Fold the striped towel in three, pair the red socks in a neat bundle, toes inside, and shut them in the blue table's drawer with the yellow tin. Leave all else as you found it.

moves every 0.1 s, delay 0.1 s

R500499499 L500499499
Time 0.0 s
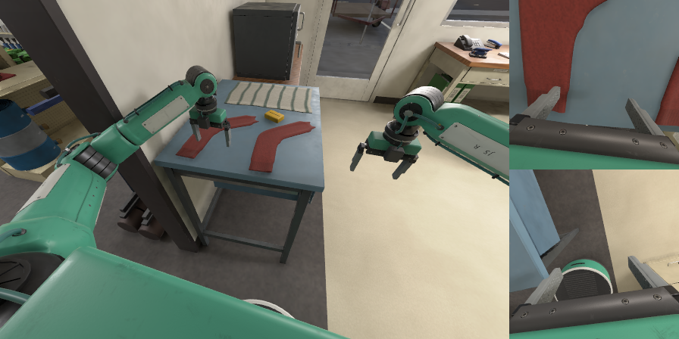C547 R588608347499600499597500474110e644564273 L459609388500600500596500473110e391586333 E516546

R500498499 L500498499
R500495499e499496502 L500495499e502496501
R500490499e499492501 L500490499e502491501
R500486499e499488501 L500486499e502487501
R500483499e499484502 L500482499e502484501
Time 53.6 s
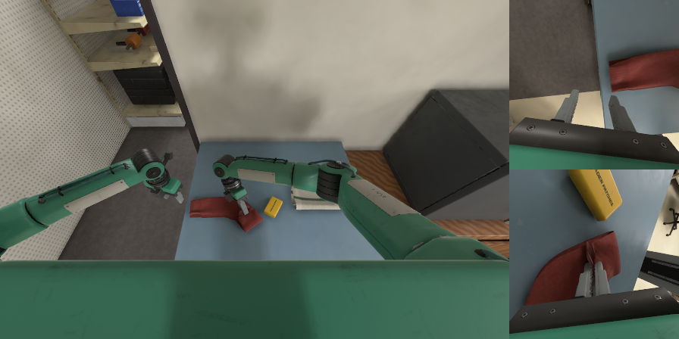C555 R490683324533582454548443433005e557612319 L420665332500600500596500472051e354598268 E500554

hold
hold
hold
R501498499500500500510
R501497500500500500522
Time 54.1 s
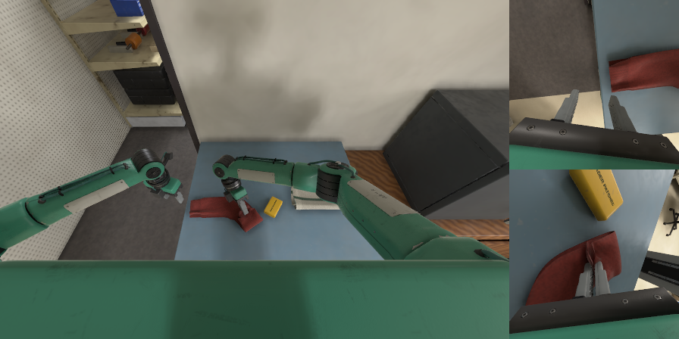C555 R490683324533582454548443433005e556612319 L420665332500600500596500472051e354598268 E500554

R500494501
R498492502500500500507
R494488508e490487507
R493484513500499501500e488479512 L501499499
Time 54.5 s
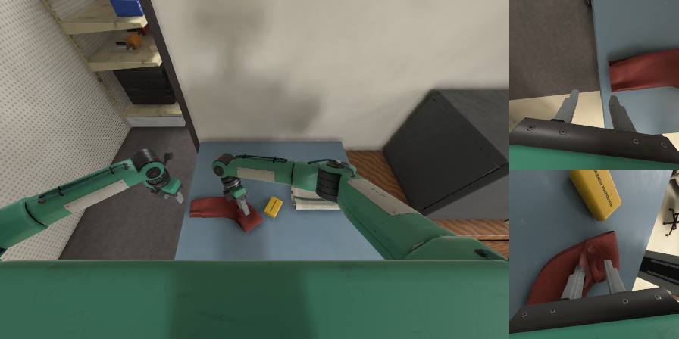C555 R489681325533582454548443433034e556611319 L420665332500600499596500472051e354598268 E500554

R503481512502495503500e503481512 L504499498
R518482504503491506500e525488509 L510499497
R539484492505485509500e551490506 L524497493
R556486482506481511500 L537496490
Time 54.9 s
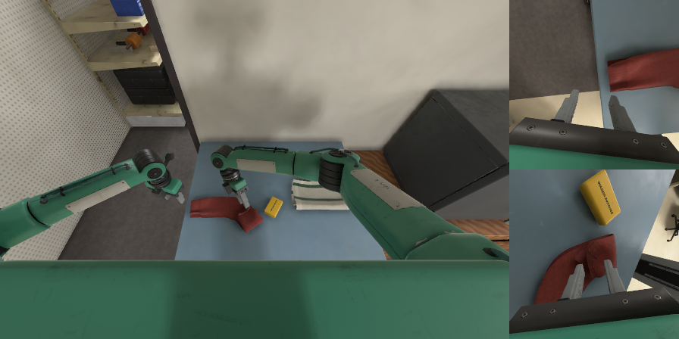C555 R491674329533585458555447435034e560604324 L423665331500600500596500473051e355599269 E500554

R563487478506479512500 L545496488
R562487477506479513500 L548497487
R562487476507479513500e578481480 L549497486
R562488476507478512500e576478473 L549497486501501501500
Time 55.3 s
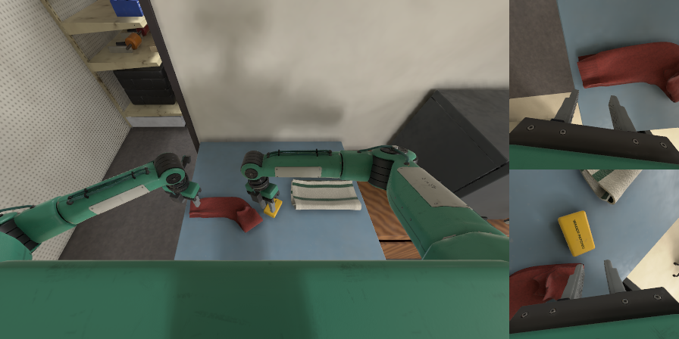C555 R516668321526594476581466453034e593599322 L440664327500600499596500472051e363608276 E500554

R562487476506478512500e576476464 L551500486502506502500
R562487476506479512500e576474453 L554503486503512504496
R559488477506480511500e570472445 L556507486505520506500
R553489479506481510500e561471440 L558510486506527508494
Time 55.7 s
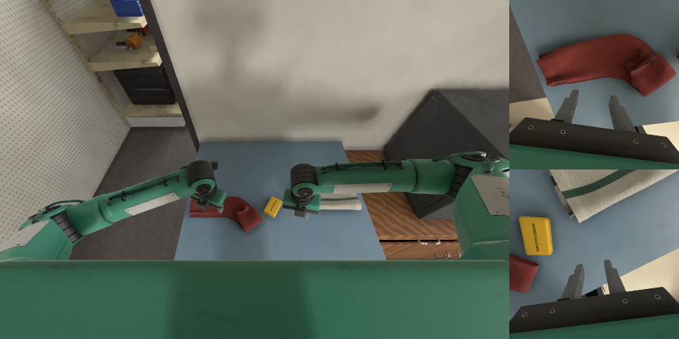C555 R543662311512599492597487480034e627588306 L463665321497600502593504464051e379618287 E500554

R538491485504486507500e542477452 L558512486507530509500
R522494491502492504500 L555511487507529508500
R508497496 L542508490505522506500e545502521
L529505493504515504500
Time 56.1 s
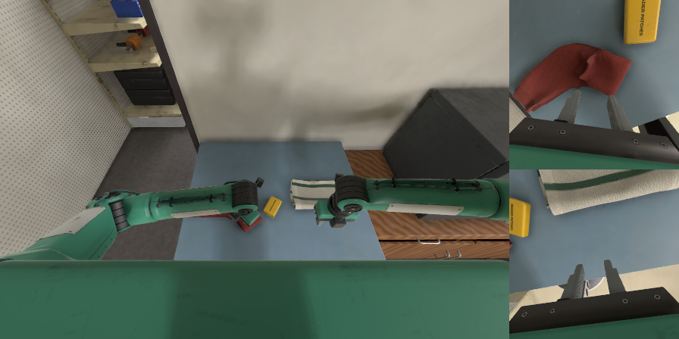C554 R560659305500600500600500501034e646578286 L488670317487598515568520430045e403624301 E500554

R498499499500500500500 L513503496502508502500
L503501498
R499499499
hold
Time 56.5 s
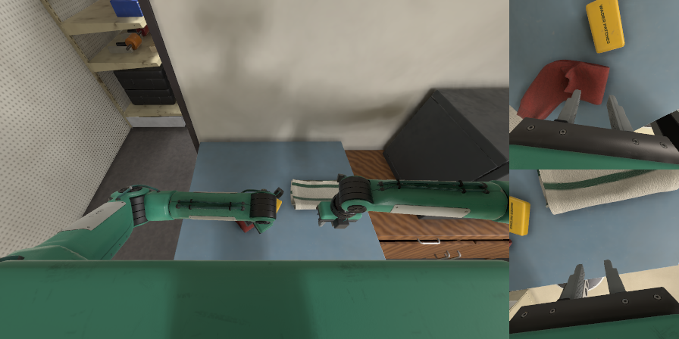C555 R560659305499600500600501501034e647578284 L496672315485597521556526421045e412624304 E500554

hold
L499499499
R498499499 L498499499
R497499499
L498499499
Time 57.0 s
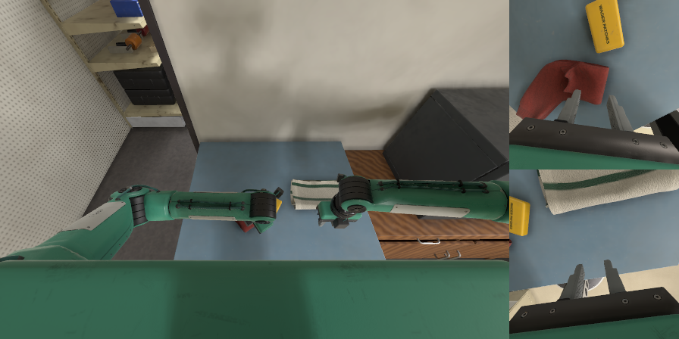C555 R560659305500600500600500501034e647578284 L496672315485597521556525421045e412624304 E500554

hold
hold
L499501499
L501509498
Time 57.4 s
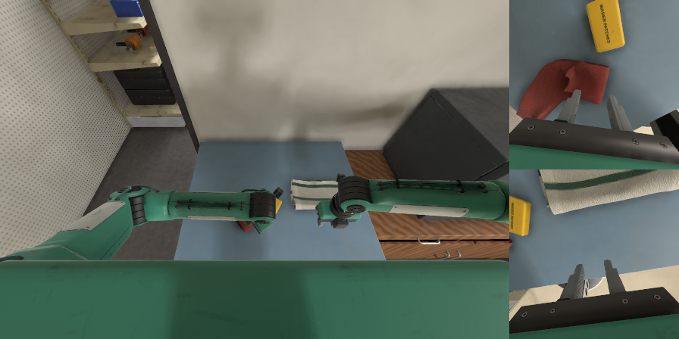C555 R560659305500600500600500501034e647578285 L496671315485597521556525421045e412624304 E500554

L502519497
L503526497
L503528498500501500500
L501524498
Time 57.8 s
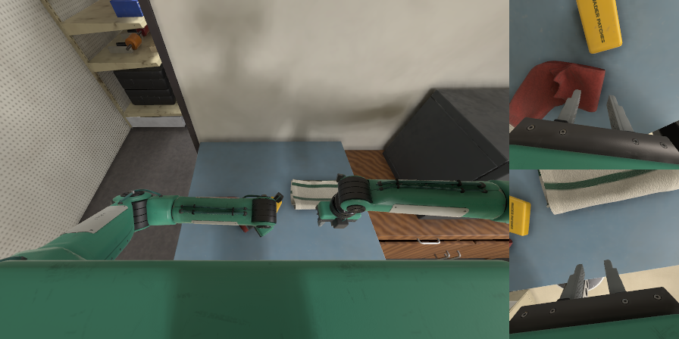C555 R560659305500600500600500501034e647578285 L497681314485597520556525421045e413626302 E500554

L500517499500500499500
L499509499
L498505500
R499500500
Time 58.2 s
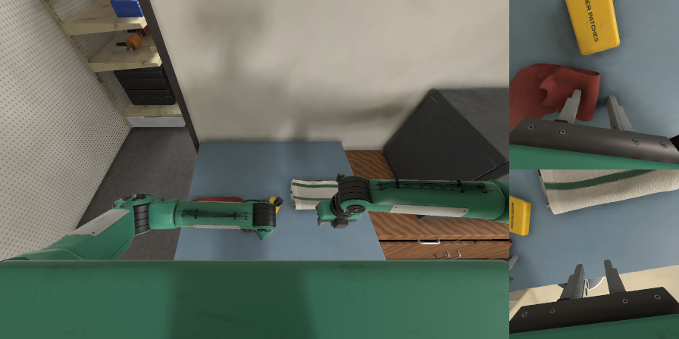C554 R560659305500600500600500501034e647578285 L498687314486597520556524421045e413628300 E500554

hold
hold
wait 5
L498505500501500501489
L497504501
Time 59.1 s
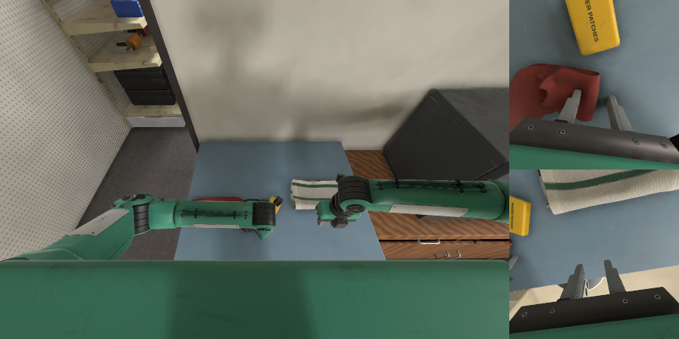C554 R560659305500600500600500501034e647578285 L497687314486597519556524421045e413628300 E500554

L496503503502500501483
L495502505
L496501503501499501490
L496502503501499501490
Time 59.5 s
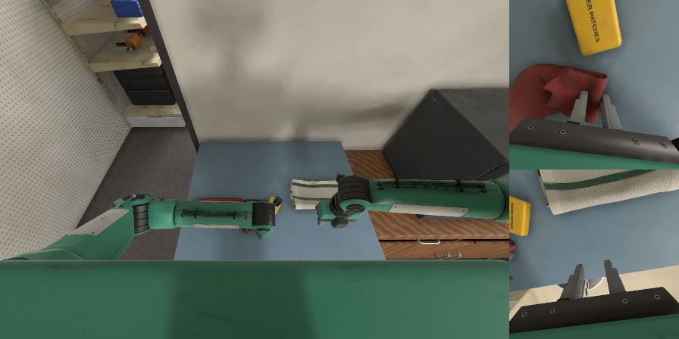C554 R560659305500600500600500501034e647578285 L497687315486597520556525421023e413628300 E500554

L497502501501500500493
L497502501500500500493
L497503501
L497502501500500500500
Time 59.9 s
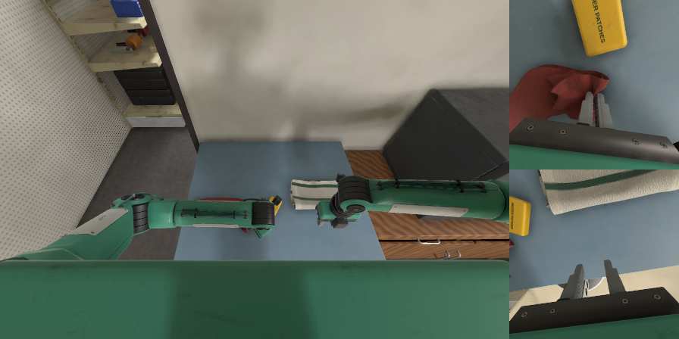C554 R560659305500600500600500501034e647578285 L496687316485597521556526421006e412628300 E500554

hold
L498502500
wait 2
L498498500
L496493501499499498500
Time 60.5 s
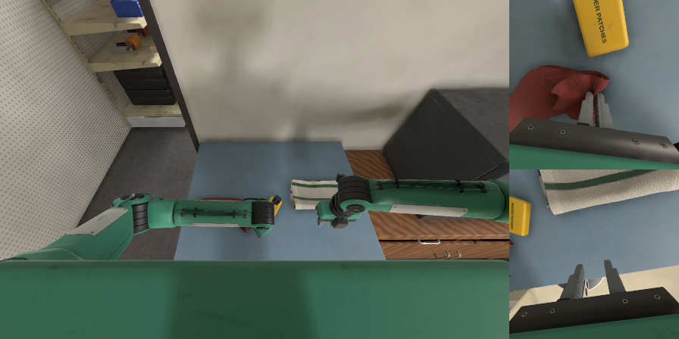C554 R560659305500600500600500501034e647578285 L496687316485597521556526421006e412628300 E500554

L494486502498496496500
L491480503497493494500
L488478506495489491500
L484479508493485488500
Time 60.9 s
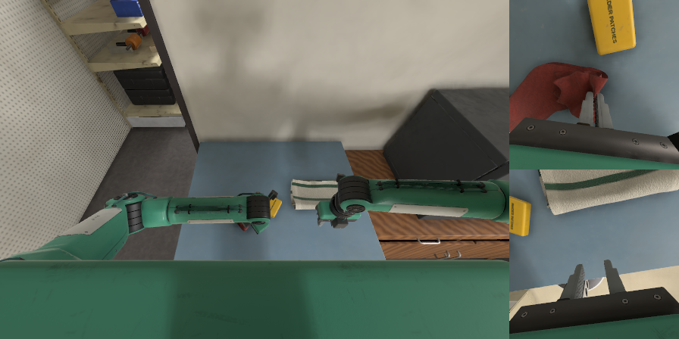C555 R560659305500600500600500501034e647578285 L494681317489598517562520424005e408627299 E500554

L480482510492482484500
L477485512491480482500
L476489514490478481500
L477494515490477481500e463494474
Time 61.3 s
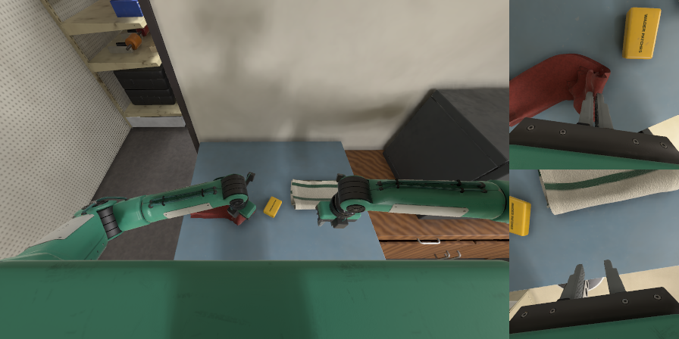C555 R560659305500600500600500501034e647578285 L486673322509599505582495443005e392625292 E500554

L477499515490477481500
L477503515491478481500
L479508514491480482500
L482512513492482484500
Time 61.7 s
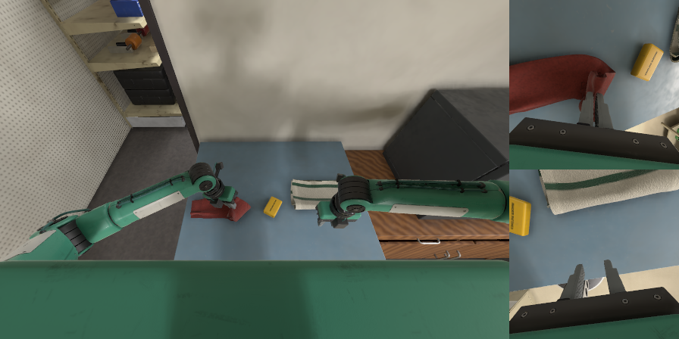C555 R560659305500600500600500501034e647578285 L476673329537593499590463476005e377623279 E500554

L485517511494485488500
L490518507496490492500
L495514503498495495500
L497510501499497497500
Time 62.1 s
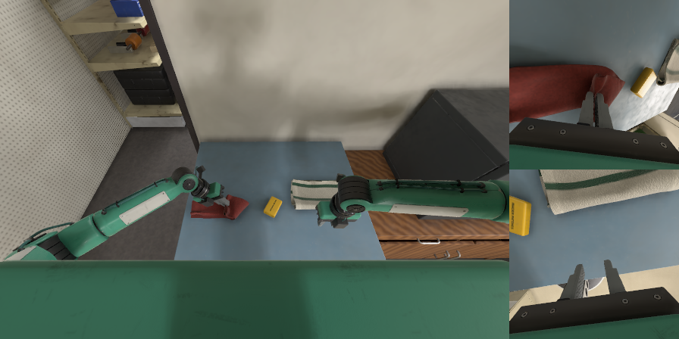C555 R560659305500600500600500501034e648578285 L469679334555584501584445500005e373624269 E500554

hold
hold
L500500499
hold
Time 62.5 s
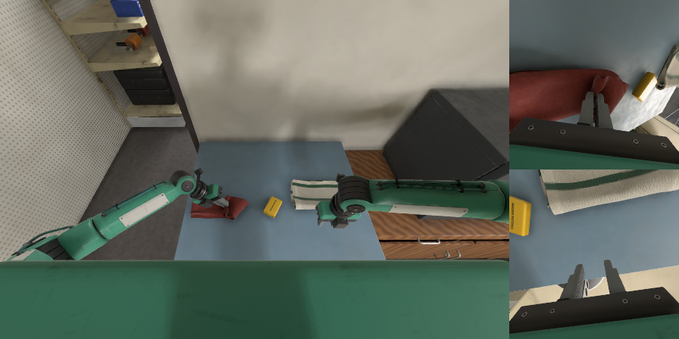C555 R560659305500600500600500501034e647578285 L468682334557582502582443503005e372625268 E500554

hold
hold
hold
L501499499
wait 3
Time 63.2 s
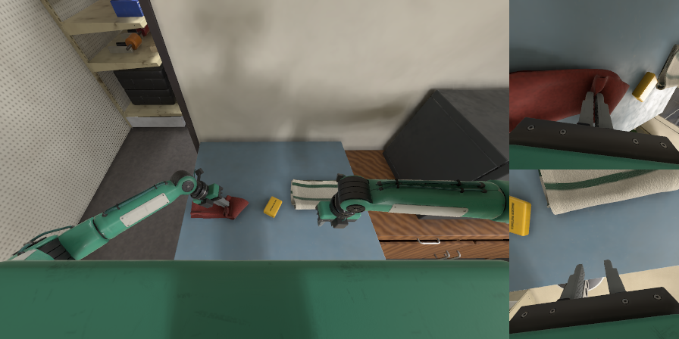C555 R560659305500600500600500501034e647578285 L468682334557582502582443503005e373625268 E500554

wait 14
L500499499500500500505
L500498499
L499497499500500500517
L498495499
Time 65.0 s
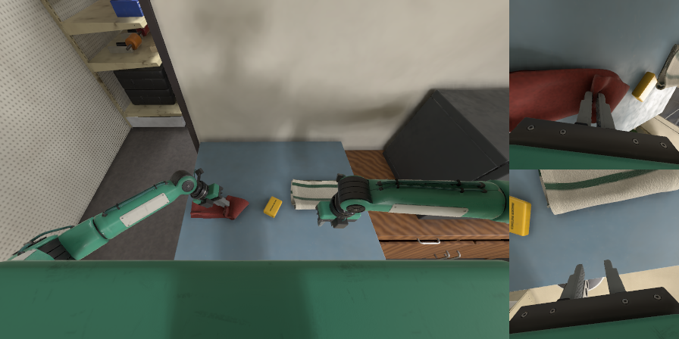C555 R560659305500600500600500501034e647578285 L469682334557582502582443503019e373625268 E500554

L496493499501500500508
L490489499
L483486498500500501500
L471487498500500505500
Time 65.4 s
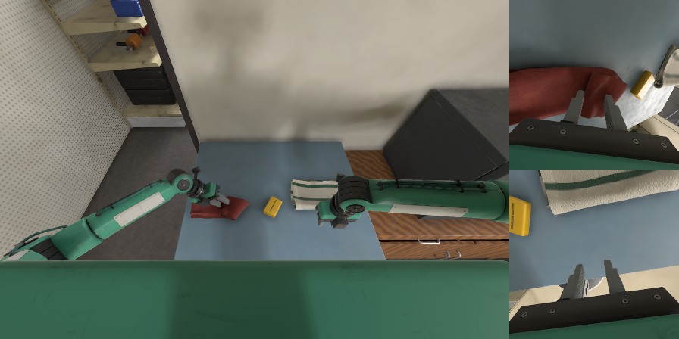C555 R560659305500600500600500501034e647578285 L465678334556583502583444503034e370623267 E500554

L460489498500500510507
L448495497500501519500
L443501497499501525500
L452503497499500523500
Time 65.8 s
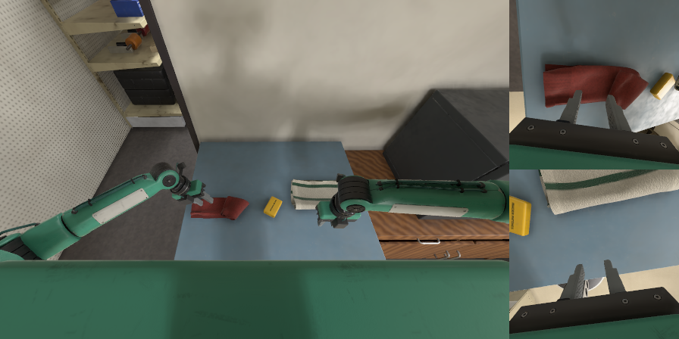C555 R560659305500600500600500501034e648578285 L446675333537593501593463502041e362614266 E500554

L468502498500500516500
L484501498500500509500
L495500499
hold
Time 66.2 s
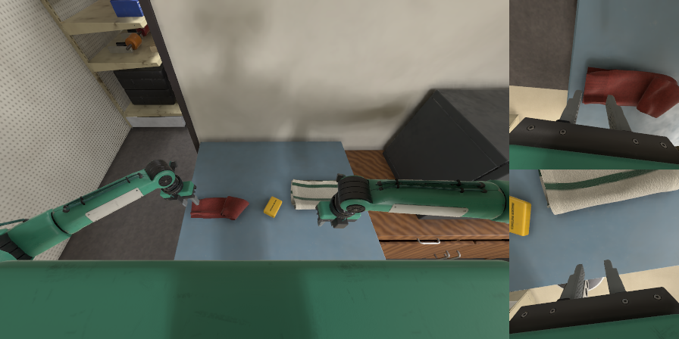C555 R560659305500600500600500501034e647578285 L434676332518598501598482503041e359609267 E500554

hold
L500501499
L501507499
L502515498
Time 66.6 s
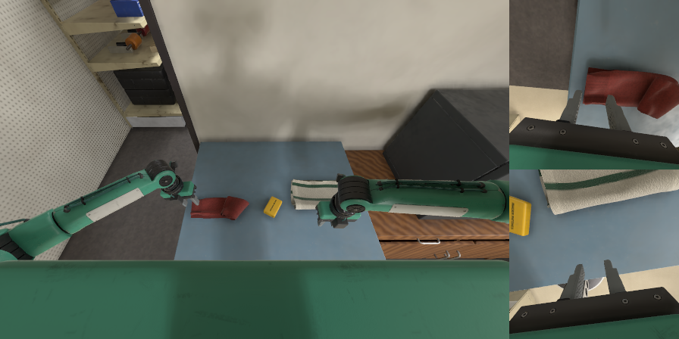C555 R560659305500600500600500501034e647578285 L434677332518598501598482503041e359610267 E500554

L503520498
L503521499
L502517499
L501512499
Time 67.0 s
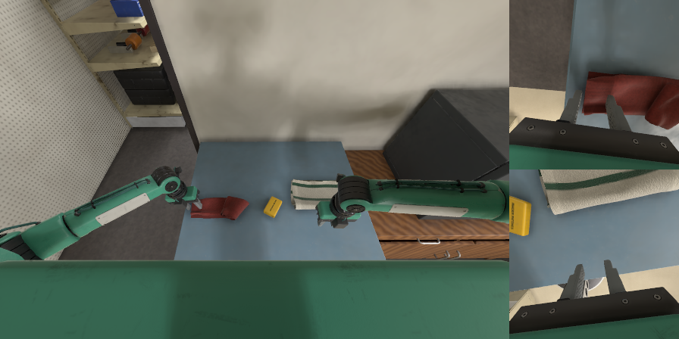C555 R560659305500600500600500501034e647578285 L435686332518598500598482503041e362613267 E500554

L501507499
hold
hold
L501505499499500499491
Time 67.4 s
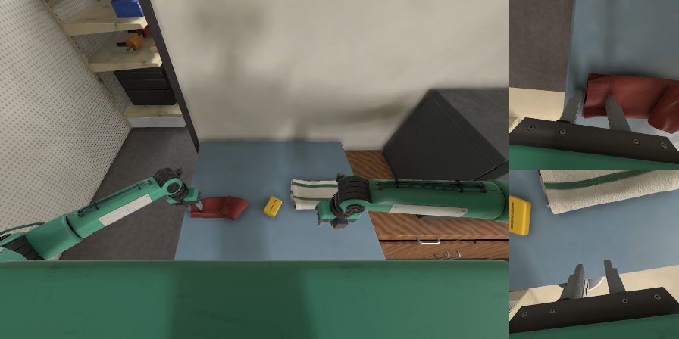C554 R560659305500600500600500501034e647578285 L435687333517599501599483503041e362614267 E500554

L502504499
L505503499500500497485
L507502499
L507501499500500498490
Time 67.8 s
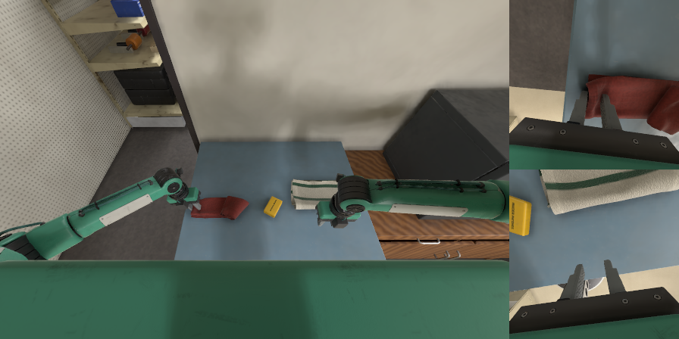C554 R560659305500600500600500501034e648578285 L435687333517599500598483503023e363615267 E500554

L508501499500500498490
L505501499500500499493
L504501499500500499493
L505501499500501499494
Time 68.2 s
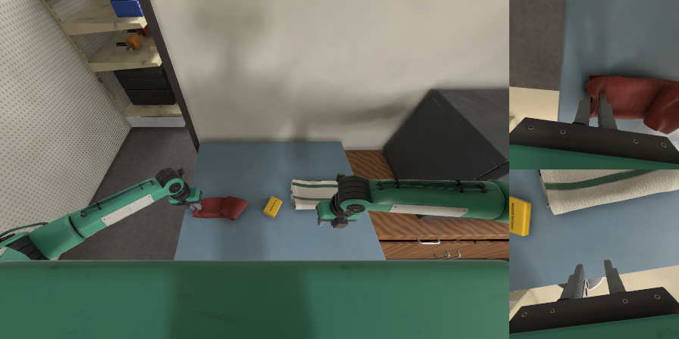C554 R560659305500600500600500501034e647578285 L437687332518598500598482503005e364615267 E500554

hold
hold
hold
L501497499500500501500
L503492499500500503500
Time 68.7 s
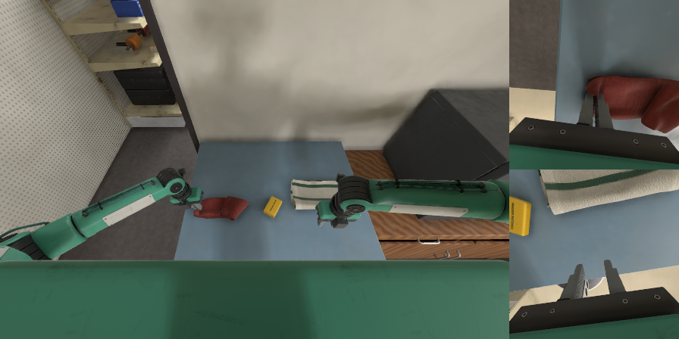C554 R560659305500600500600500501034e647578285 L438687333519598500598481503005e364616268 E500554

L508485499500500505500
L513479499500500508500
L519477500500500511500
L524479500500500514500
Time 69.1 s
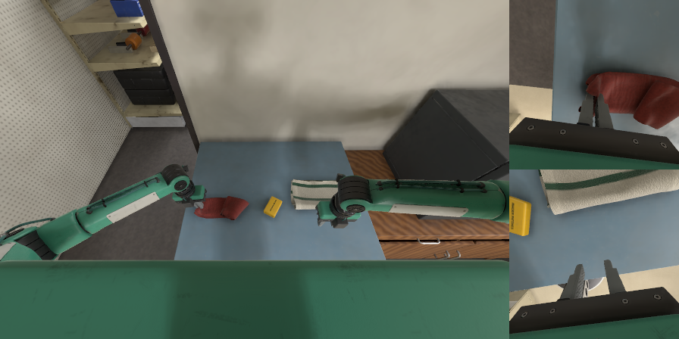C555 R560659305500600500600500501034e648578285 L442681332511599500599489503005e367616272 E500554

L528482500500500516500
L531484500500500518500
L533487500500500520500e549507542
L535489499500500521500e552497548
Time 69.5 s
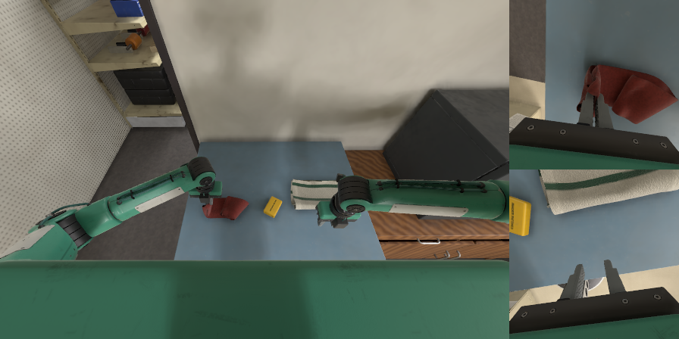C555 R560659305500600500600500501034e647578285 L454674333488599499599512503005e381621286 E500554

L534492499500500520500e553488549
L534496499500500520500e556483547
L533501500500500519500e558474546
L531505500500500518500e558471540
